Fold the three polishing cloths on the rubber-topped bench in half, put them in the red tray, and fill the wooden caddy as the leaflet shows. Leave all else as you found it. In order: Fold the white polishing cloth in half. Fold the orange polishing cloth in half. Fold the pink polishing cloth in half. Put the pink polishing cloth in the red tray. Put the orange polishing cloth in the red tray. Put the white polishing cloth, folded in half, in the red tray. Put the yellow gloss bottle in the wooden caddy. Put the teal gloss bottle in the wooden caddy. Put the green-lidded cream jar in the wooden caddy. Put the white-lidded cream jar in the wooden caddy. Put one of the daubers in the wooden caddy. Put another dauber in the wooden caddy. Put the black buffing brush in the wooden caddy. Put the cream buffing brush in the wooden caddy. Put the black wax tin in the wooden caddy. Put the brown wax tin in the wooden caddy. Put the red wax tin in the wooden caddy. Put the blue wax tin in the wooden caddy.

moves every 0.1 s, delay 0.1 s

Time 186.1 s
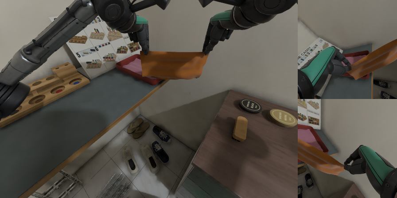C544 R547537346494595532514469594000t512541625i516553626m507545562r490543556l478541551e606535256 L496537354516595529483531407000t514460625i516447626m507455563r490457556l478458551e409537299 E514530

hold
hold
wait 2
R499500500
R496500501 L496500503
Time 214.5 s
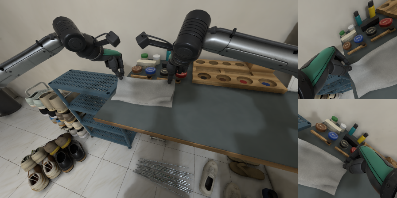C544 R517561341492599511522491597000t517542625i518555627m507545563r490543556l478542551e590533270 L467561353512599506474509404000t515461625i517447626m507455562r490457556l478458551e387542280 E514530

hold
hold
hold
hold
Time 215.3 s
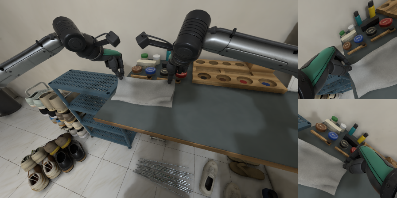C544 R517561341492599511522491597000t517542625i518555627m507545563r490543556l478542551e590533270 L467561353512599506474509404000t515461625i517447626m507455562r490457556l478458551e387542281 E514530

hold
hold
hold
hold
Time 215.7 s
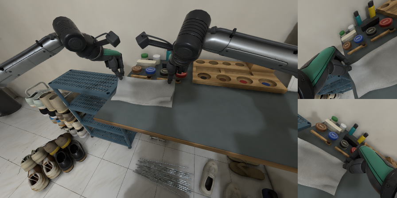C544 R517561341492599511522491597000t517542625i518555627m507545563r490543556l478542551e590533270 L467561353512599506474509404000t515461625i517447626m507455562r490457556l478458551e387542281 E514530

hold
hold
hold
hold
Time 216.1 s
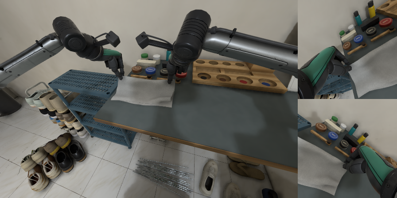C544 R517561341492599511522491597000t517542625i518555627m507545563r490543556l478542551e590533270 L467561353512599506474509404000t514461625i517447626m507455562r490457556l478458551e387542281 E514530

hold
hold
hold
hold
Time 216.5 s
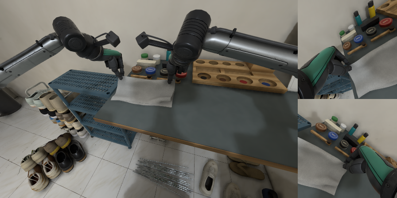C544 R517561341492599511522491597000t517542625i518555627m507545563r490543556l478542551e590533270 L467561353512599506474509404000t515461625i517447626m507455562r490457556l478458551e387542281 E514530

hold
hold
hold
hold
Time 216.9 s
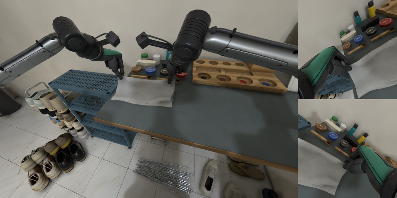C544 R517561341492599511522491597000t517542625i518555627m507545563r490543556l478542551e590533270 L467561353512599506474509404000t514461625i517447626m507455562r490457556l478458551e387542281 E514530

hold
hold
hold
hold
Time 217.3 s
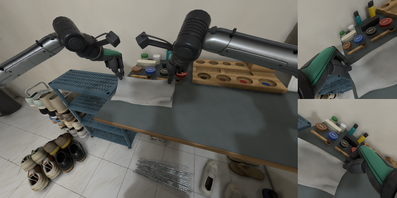C544 R517561341492599511522491597000t517542625i518555627m507545563r490543556l478542551e590533270 L467561353512599506474509404000t515461625i517447626m507455562r490457556l478458551e387542281 E514530

hold
hold
hold
hold
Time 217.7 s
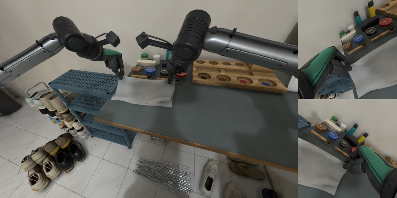C544 R517561341492599511522491597000t517542625i518555627m507545563r490543556l478542551e590533270 L467561353512599506474509404000t515461625i517447626m507455562r490457556l478458551e387542281 E514530

hold
hold
hold
hold
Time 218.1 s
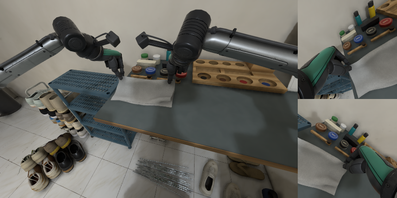C544 R517561341492599511522491597000t517542625i518555627m507545563r490543556l478542551e590533270 L467561353512599506474509404000t515461625i517447626m507455562r490457556l478458551e387542281 E514530

hold
hold
hold
hold
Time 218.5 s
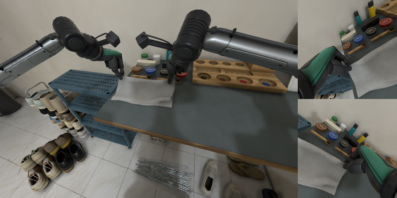C544 R517561341492599511522491597000t517542625i518555627m507545563r490543556l478542551e590533270 L467561353512599506474509404000t514461625i517447626m507455562r490457556l478458551e387542281 E514530

hold
hold
hold
hold
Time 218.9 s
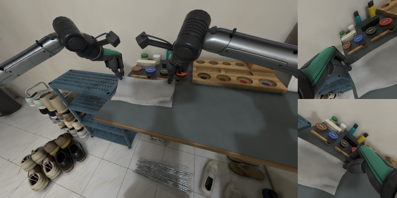C544 R517561341492599511522491597000t517542625i518555627m507545563r490543556l478542551e590533270 L467561353512599506474509404000t514461625i517447626m507455562r490457556l478458551e387542281 E514530

hold
hold
hold
hold
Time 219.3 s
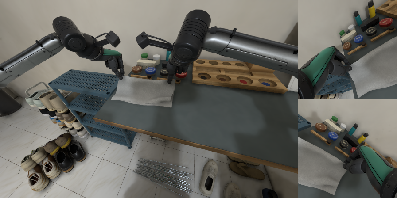C544 R517561341492599511522491597000t517542625i518555627m507545563r490543556l478542551e590533270 L467561353512599506474509404000t515461625i517447626m507455562r490457556l478458551e387542281 E514530

hold
hold
hold
hold
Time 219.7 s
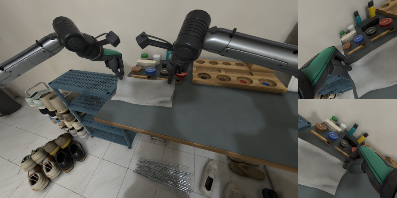C544 R517561341492599511522491597000t517542625i518555627m507545563r490543556l478542551e590533270 L467561353512599506474509404000t515461625i517447626m507455562r490457556l478458551e387542281 E514530

hold
hold
hold
hold
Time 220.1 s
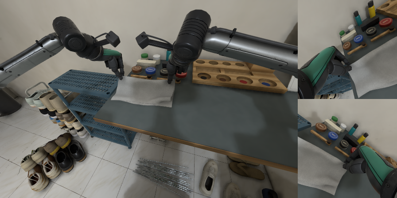C544 R517561341492599511522491597000t517542625i518555627m507545563r490543556l478542551e590533270 L467561353512599506474509404000t515461625i517447626m507455562r490457556l478458551e387542281 E514530

hold
hold
hold
hold
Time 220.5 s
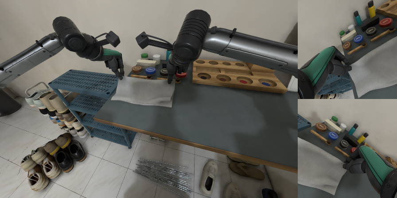C544 R517561341492599511522491597000t517542625i518555627m507545563r490543556l478542551e590533270 L467561353512599506474509404000t515461625i517447626m507455562r490457556l478458551e387542281 E514530

hold
hold
hold
hold
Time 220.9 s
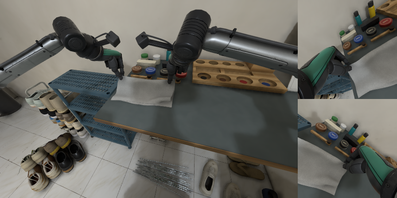C544 R517561341492599511522491597000t517542625i518555627m507545563r490543556l478542551e590533270 L467561353512599506474509404000t515461625i517447626m507455562r490457556l478458551e387542281 E514530

hold
hold
hold
hold
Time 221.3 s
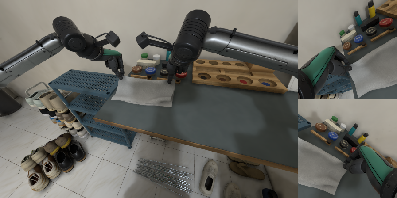C544 R517561341492599511522491597000t517542625i518555627m507545563r490543556l478542551e590533270 L467561353512599506474509404000t515461625i517447626m507455562r490457556l478458551e387542281 E514530

hold
hold
hold
hold
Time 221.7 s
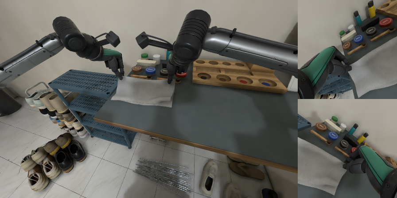C544 R517561341492599511522491597000t517542625i518555627m507545563r490543556l478542551e590533270 L467561353512599506474509404000t515461625i517447626m507455562r490457556l478458551e387542281 E514530

R500495499501500500500 L500496500501500499500
R500491499502500499500 L500491500502500499500
R500485498504500499500 L501485499504500499500
R500481498505500499500 L501481498505500499500e498493498
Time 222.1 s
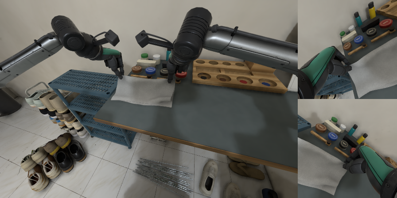C544 R517559340493599513522489597000t517542625i518555627m507545563r490543556l478542551e590532269 L467559353513599508474511404000t515461625i517447626m507455562r490457556l478458551e387541280 E514530

R500478498506500499500 L501479498506500499500
R501478498506500499500 L500478499506500498500
R501480498505500499500 L501479499505500498500
R502479499505501499500 L501479499505500499500
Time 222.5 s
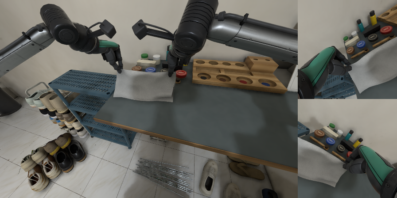C544 R518551340494598521522481596000t517542625i518555627m507545563r490543556l478542551e591529269 L468551353515598516475519405000t515461625i517447626m507455562r490457556l478458551e386539279 E514530

R501479499505501498500 L502480499505501499500
R502479499505501498500 L502479500505501499500
R502479499505501499500 L503479500505501498500
R503480499505501499500e502489497 L504480500505501499500
